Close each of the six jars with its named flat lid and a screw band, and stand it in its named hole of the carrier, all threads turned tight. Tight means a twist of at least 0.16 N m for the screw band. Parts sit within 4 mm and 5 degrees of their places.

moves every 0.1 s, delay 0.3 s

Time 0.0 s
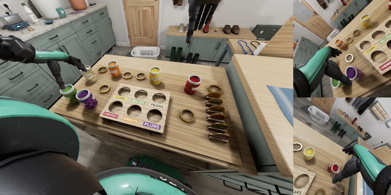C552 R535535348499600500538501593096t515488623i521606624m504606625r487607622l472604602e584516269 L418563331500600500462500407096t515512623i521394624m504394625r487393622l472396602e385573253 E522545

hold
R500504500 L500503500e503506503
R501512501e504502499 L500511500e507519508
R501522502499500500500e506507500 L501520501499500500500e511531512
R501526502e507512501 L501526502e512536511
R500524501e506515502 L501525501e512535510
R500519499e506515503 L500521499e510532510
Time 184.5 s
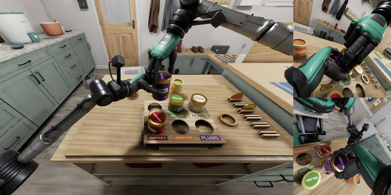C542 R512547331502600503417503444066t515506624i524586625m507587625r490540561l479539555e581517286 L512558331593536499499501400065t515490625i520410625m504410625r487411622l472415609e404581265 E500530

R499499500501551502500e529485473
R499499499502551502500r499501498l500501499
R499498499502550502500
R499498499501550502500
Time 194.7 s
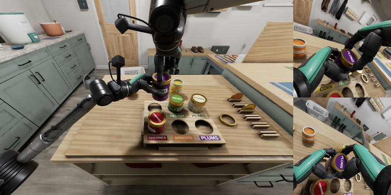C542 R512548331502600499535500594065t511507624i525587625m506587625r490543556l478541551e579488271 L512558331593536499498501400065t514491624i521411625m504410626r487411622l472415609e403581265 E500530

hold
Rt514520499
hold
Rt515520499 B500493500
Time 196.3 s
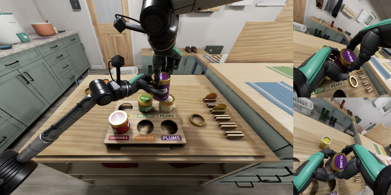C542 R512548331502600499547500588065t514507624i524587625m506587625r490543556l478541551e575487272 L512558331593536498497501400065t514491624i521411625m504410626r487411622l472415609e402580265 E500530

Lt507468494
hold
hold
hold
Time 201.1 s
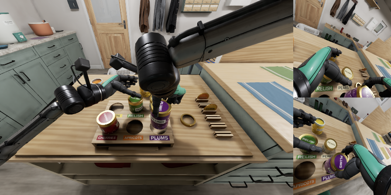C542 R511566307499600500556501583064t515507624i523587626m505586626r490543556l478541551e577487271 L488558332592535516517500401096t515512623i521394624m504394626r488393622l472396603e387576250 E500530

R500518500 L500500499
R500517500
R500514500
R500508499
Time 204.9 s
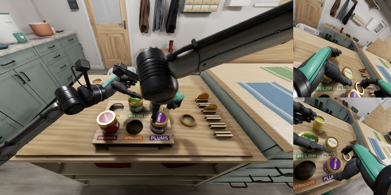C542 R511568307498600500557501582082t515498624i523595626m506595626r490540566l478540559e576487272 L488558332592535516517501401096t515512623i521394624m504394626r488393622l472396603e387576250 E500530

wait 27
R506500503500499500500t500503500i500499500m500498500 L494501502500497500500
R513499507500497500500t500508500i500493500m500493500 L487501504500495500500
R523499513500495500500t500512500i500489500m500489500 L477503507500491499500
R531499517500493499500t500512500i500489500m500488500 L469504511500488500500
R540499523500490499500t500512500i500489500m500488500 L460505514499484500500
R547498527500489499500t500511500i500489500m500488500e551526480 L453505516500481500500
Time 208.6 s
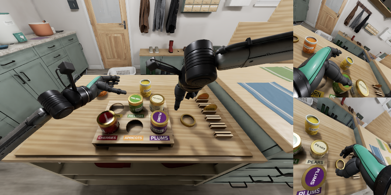C542 R532568319499600499542501591044t515517624i523577626m506576626r490540566l478540559e596495265 L467560340584534541544500410096t515512623i521394624m504394626r488393622l472396603e384576241 E500530

R551502529500488499500t500503500e523524476 L449509519500478500500
R549505528501488499500i500498499m500498499e517525482 L451510519500479500500
R547507527501489499500t500506499i500496499m500497499r500500498l501500499e514525486 L453512518500480500500
R546510526501489499500t500501500i500499500m500500499r499500500l500499501 L456514517500481500500
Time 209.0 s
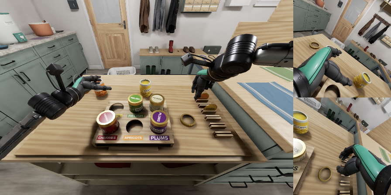C542 R554568332499600499525501597027t515525624i523567626m506566626r490540566l478540559e613510254 L444563349568534564569500427096t515512623i521394624m504394626r488393622l472396603e384578235 E500530

R540511523501490499500t500501500i500500501m500501500r499500500 L461514515500483500500
R534511519501492499500r500500501 L467512513500485500500e510510506
R524508514500494500500i500501500 L475509509500489500500
R516506509500496500500l501500500 L484507506500492500500
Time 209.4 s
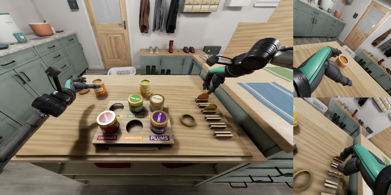C542 R573571343500600500509500600021t515529624i523564625m506564625r490540566l479539559e619520248 L425569358548535580586500448096t515512623i521394624m504394626r488393622l472396603e388584235 E500530

R508502504 L492503503
R503501501
hold
hold
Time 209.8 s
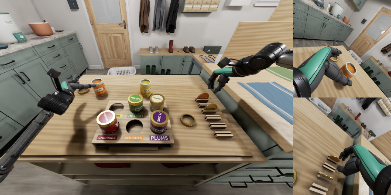C542 R582574348500600500501500600023t515528624i523565625m506565625r490540566l479539560e620522247 L415572361536535587592500461096t515512623i521394624m504394626r488393622l472396603e392587236 E500530

hold
hold
hold
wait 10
R499504505 L501504504
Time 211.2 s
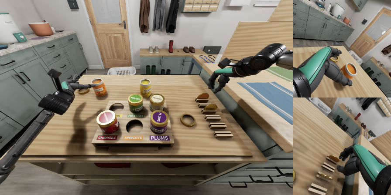C542 R582575348500600500502500600023t515528624i523565625m506565625r490540566l479539560e620522247 L415572362536535587592500461096t515512623i521394624m504394626r488393622l472396603e392587236 E500530

R499508510 L504509508
R498513517 L507517515
R498516520e490495519 L510522519
R498519517 L511526522
R499518511501500499500 L511526522
R500518504 L510523519e515506513
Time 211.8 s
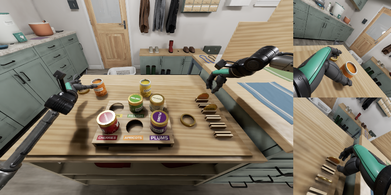C542 R582578352500600500501500600023t515528624i523565625m506565625r490540566l479539560e618522251 L416576365536534587592500461096t515512623i521394624m504394626r488393622l472396603e395589239 E500530

R500516501 L508518516
R500515500e500509501 L505513513
R500512500e501510501 L504511510
R501507499
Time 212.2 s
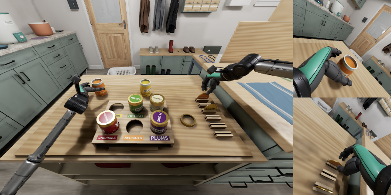C542 R581585357501600500501500600023t515528624i523565625m506565625r490540566l479539560e615522256 L421587374536535587592500461096t515512623i521394624m504394626r488393622l472396603e402592244 E500530

L501502501
L500499499
R499500500
hold
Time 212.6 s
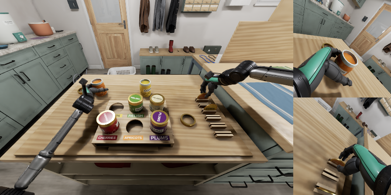C542 R582590357501600500502500600023t515528624i523565625m506565625r490540566l479539560e616524256 L423591378536534587592500462096t515512623i521394624m504394626r488393622l472396603e405593247 E500530

R500500500
hold
hold
hold
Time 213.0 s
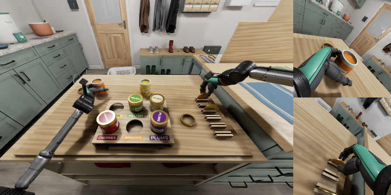C542 R581591357501600500501500600023t515528624i523565625m506565625r490540566l479539560e616525256 L423591378536534587592500462096t515512623i521394624m504394626r488393622l472396603e406593247 E500530

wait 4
Rt500502500i500498500m500499500 Lt500494502i500505502m500501500r500501500l500501501
Rt500505500i500495500m500496500 Lt500488502i500509501m500505499r500505500l500504502
Rt500505500i500495500
Rt500505500i500495500m500496500 Lm500504500l500502501
Rt500504500i500494500m500496500 Lt500496500i500504500m500506500r500503499
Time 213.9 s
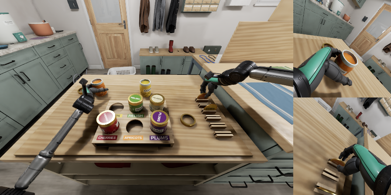C542 R582590357501600500502500600021t515529624i523565626m506565625r490540566l479539560e616525256 L423591378536534587592500462096t515510623i521396625m504395626r488394622l472397603e405593247 E500530

Rt500504500i500495500m500496500 Lt499496500i500505500r500503499
Rt500504500i500494500m500495500 Lt499495500i500506500m500505500r500504500l500496498
Rt500504500i500494500m500495500 Lt500495500i500505500m500505500r500505500
Rt500505500m500495500 Lt500496500i501500500m500505500r500506500
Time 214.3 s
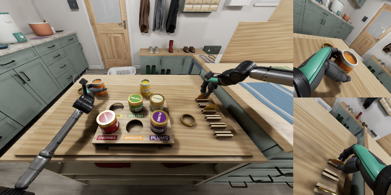C542 R582590357501600500502500600009t515535624i524558626m506560625r490540566l479539560e616525256 L423591378536534587592500462081t515499625i521405625m504402625r488400622l472400604e405593247 E500530

Rt499500500i500499499m500495500 Lt500496500i500499500m500505500
Rt500503499i499496499m500499500 Lt500496500m500505500r500505500
Rt500507498i499494498m500499499r500500499l500500499 Lm500505500r499506500
Rt501513496i499492498m500498498r500500497l500500497 Li500503500m500501500r499506500
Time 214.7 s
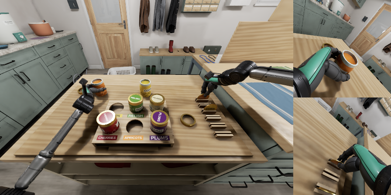C542 R582590357501600500502500600002t515537625i524554627m506554625r490540566l479539560e616525256 L423591378536534587592500462071t515494625i521408625m504408625r488406621l472396603e406593247 E500530

Rt501514495i498492497m500496497l501500497 Lt501485499i500509501m500504500l500501500
Rr500500497 Lt502472497i500515501m500507500r500503500l500501501
Rr500500497l501501497 Lt502467495i499516500m500508499r501504500
Rt501512496 Lt502467494i499517499m500510499r501505500
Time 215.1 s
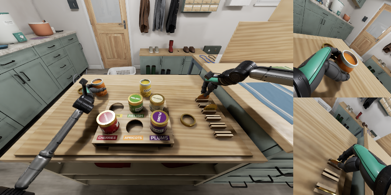C542 R582590357501600500502500600001t515538625i525553626m506554625r490540565l479539558e616525256 L423591378536534587592500462069t515493624i521409625m504410625r487411621l472396602e405593247 E500530

R500494500r500500497 L499494500
R500487500r500500497l500500498 L499487500
R500475499 L499474500
R499466499r500501497l500500498 L500463499e492490509
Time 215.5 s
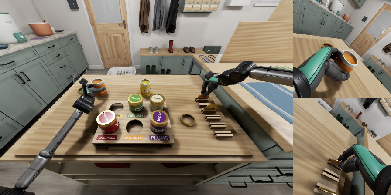C542 R581590357501600500502500600000t515538624i524553626m507554624r490540561l479540555e616525256 L423591378536535587592500462065t515491625i521411626m504410625r488412621l472397603e405593247 E500530

R497458497498502502500 L501453498e490487512
R492455495496506504500 L503450498500502500500e491486514
R483456490493513508500r499501499l500501499 L511452494500505499500e491487511
R474458485489520512500 L521457489501509499500e490488507
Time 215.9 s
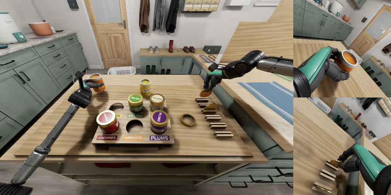C542 R581580357501600500502500600000t515538624i524553626m507554625r490541558l479540553e616523255 L422580378536535587592500462065t515491624i520410625m504410625r487412621l472397603e404591249 E500530

R469460481485525515500 L533470482501513500500e490492500
R467462480484527516500t502512496r500501499l500501499 L542482478500517500500e491496495
R466463480484527516500 L547493476500519500500e492498492
R466463479484527516500 L549496476501519500500e493498492
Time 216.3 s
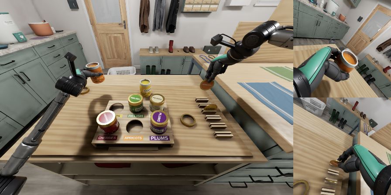C542 R573562352486598490522513597000t515538624i524553626m507554625r490542557l479541552e614517256 L429562375544534583589499454065t515491624i520410625m504410625r487412621l472397603e400586254 E500530

R467464479484527516500 L549498476500519500500
R467464478484528516500 L549497475500520500500
R466466478484528516500e489485504 L548497475500520500500
R466468479484527516500e490486502 L549498476500520500500
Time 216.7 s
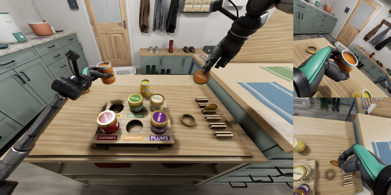C542 R558546343459589479550541576000t515538624i524553626m507554625r490542556l478542551e609509260 L449559364564534569574500433065t515491624i520410625m504410625r487412621l472397603e397585251 E500530

R464476481484527517500e492490502 L549497477500519500500
R463486484484527517500e494495503 L549497477500519500500
R464497489485524515500 L550497477501520500500
R468506493487521513500 L550497476501520500500e505496512
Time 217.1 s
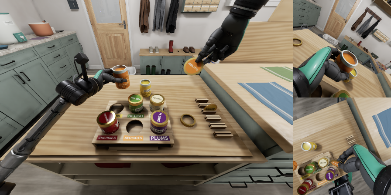C542 R543532335433572483562567541000t515538624i524553626m507554625r490542556l478542551e604503262 L470559353580534549552500415065t515491624i520410625m504410625r487412621l472397603e396584251 E500530

R475510496491516510500 L550497476500519500500e508496514
R482509498494511507500 L549497477500519499500e511497517
R490506499497506504500 L545498479500518499500e512498517
L539499482500515500500e512498516
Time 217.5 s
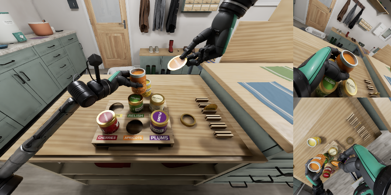C542 R528531331417555496555583507000t515538624i524553626m507554625r490542556l478542551e603502263 L491558342590534525527500404065t515491624i520410625m504410625r487412621l472397603e398583255 E500530

L529497487500511500500
L520498491500508500500
L510499495
Rt503512496m499495498r500501499 L504499498
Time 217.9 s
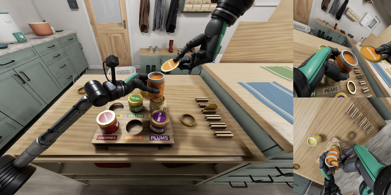C542 R524533331414551501551586500000t515538624i524553626m507554625r490542556l478542551e602503264 L509558333594534504504500400065t515491624i520410625m504410625r487412621l472397603e402582262 E500530

hold
hold
R495504500498501499500
R490508500496502498500
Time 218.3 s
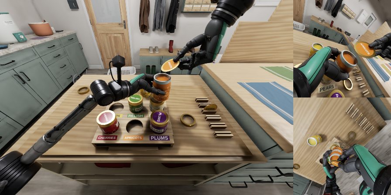C542 R525533331414551501551586500000t515538624i524553626m507554625r490543556l478542551e603503264 L513558331594534499499500400065t515491624i520410625m504410625r487412621l472397603e405582264 E500530

R486511500495503498500
R485512500495504498500 Lt501468494i500517499r500505500
R489512499496503498500
R494511499
